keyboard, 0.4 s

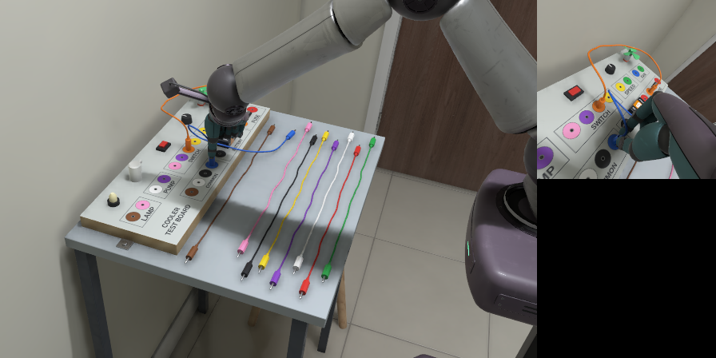R -68 651 928, -14 99 1, 7 0 100, 0, tips 15 39 125, 16 54 126, 7 45 63, -10 42 56, -22 42 51. Base. Camera 1534, 4 61 79, 100 -7 0

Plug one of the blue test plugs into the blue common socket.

> a1 r3 w1 thumb -1 -17 4 index -2 18 4 middle 0 -1 7 ring 0 -2 6 little 1 -1 3
